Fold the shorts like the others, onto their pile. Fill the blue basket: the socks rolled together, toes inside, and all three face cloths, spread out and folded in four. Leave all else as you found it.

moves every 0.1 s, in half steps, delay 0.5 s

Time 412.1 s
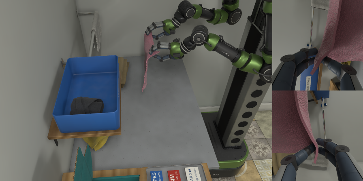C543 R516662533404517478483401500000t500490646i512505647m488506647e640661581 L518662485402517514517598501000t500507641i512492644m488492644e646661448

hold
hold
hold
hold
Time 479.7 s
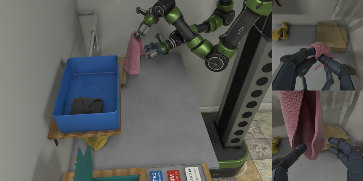C543 R509688523412543519522500598048t500467645i512532647m488532647e631663581 L501656521443582503505500600000t500507642i512490645m488491644e594662470

R504498498
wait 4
Rt500503501i500497500m500497500
Rt500503499i500497499m500496499
Rt500502500i500497500m500497500
Rt500504499i500496499m500496499
Rt500502500i500497500m500497500
Rt500503500
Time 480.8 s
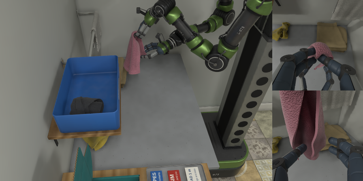C543 R509688523412543519522500598048t500467645i512532647m488532647e631663581 L501656521443582503505500600000t500507642i512490645m488491644e594662470

hold
Rt500504500i500497500m500497500
Rt500501500i500498500m500498500
Rt500502500i500498500m500498500
Rt500508498i500494499m500493499
Rt500501500i500499500m500499500
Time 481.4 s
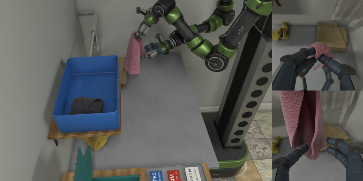C543 R509688523412543519522500598036t500473645i512527646m488526646e631663581 L501656521443582503505500600000t500507642i512490645m488491644e594662470

Rt500505499i500496499m500495499
Rt500498501i500500501m500500501
Rt500504499i500496499m500496499
Rt500499501i500501501m500500501
Rt500504499i500497499m500496499
Rt500498501i500501501m500501501
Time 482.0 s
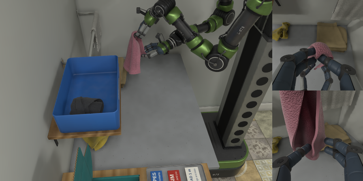C543 R509688523412543519522500598026t500479644i512522646m488521646e631663581 L501656521443582503505500600000t500507642i512490645m488491644e594662470

Rt500506499i500495499m500495499
Rt500499502i500499501m500500501
Rt500503499i500497499m500497499
Rt500498501i500500501m500501501
Rt500502500i500498500m500498500
Rt500502500i500499500
Rt500501500i500498500
Rt500503499i500497499m500497499
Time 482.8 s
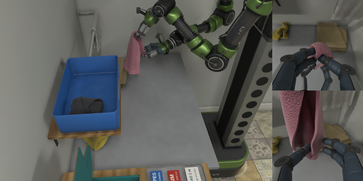C543 R509688523412543519522500598019t500482645i512518646m488517646e631663581 L501656521443582503505500600000t500507642i512490645m488491644e594662470

Rt500501500i500499500m500498500
Rt500501500i500499500
Rt500508497i500494498m500493498
Rt500500501i500500501m500501500
Rt500506498i500496499m500495498
Rt500509496i500492497m500492497
Rt500513494i500489496m500489496
Rt500515493i500487495m500487495
Rt500514493i500489496m500488495
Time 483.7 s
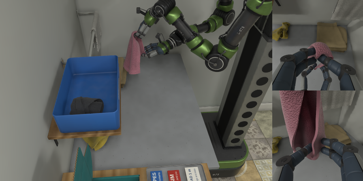C543 R509688523412543519522500598008t500487643i512514645m488512645e631663581 L501656521443582503505500600000t500507642i512490645m488491644e594662470

Rt500514493i500489496m500487495
Ri500489495
Rt500515492i500489495m500487494
Rm500487494
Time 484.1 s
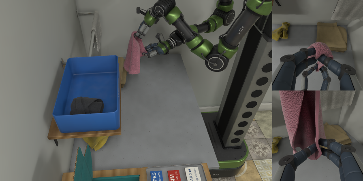C543 R509688523412543519522500598000t500493641i512508644m488508644e631663581 L501656521443582503505500600000t500507642i512490645m488491644e594662470

hold
hold
hold
hold
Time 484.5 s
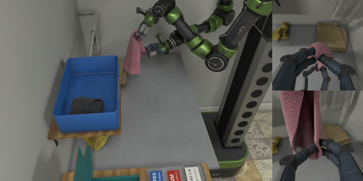C543 R509688523412543519522500598000t500493641i512507644m488507644e631663581 L501656521443582503505500600000t500507642i512490645m488491644e594662470

hold
R502498500508494502500 L506500494
R504498502516488501500 L507502488
R504496504524484503500 L511506475500498502500
R506492506530480502500 L514508465
R506490508534476502500 L517512455500496502500
R509488509536474502500 L519514449
R508490507532474502500m500487494 L519514451
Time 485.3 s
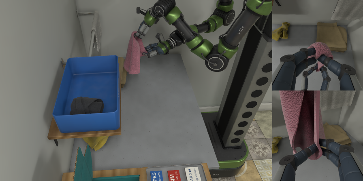C543 R509688523411542519520499598000t500494641i512507644m488507644e632663581 L501657520443582503505500600000t500507642i512490645m488491644e594662470

R506488506528478500500 L518510459500498500500
R506490506524482501500 L516510465
R504490506522484501500 L514510467500496502500
R506492506522484501500 L512510469
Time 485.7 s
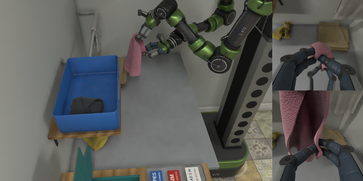C543 R510687524409538516509482598000t500494641i512507644m488507644e634663582 L503658515443582502504500600000t500507642i512490645m488491644e599663467

R506492506522484501500 L514508471
R506492504522484501500 L514508471
R506490504522484501500 L514508471500498500500
R506488506526480502500 L516512469
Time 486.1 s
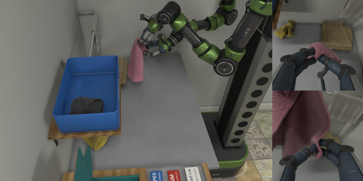C543 R511685525407536510498467594000t500494641i512507644m488506644e636662581 L505660508442582502503500600000t500507642i512490645m488491644e604664464

R506488508532476502500 L516512469500496500500
R506488506532478502500 L516512471
R506488504528480500500 L515510479500498502500
R506488504524484501500 L511508483
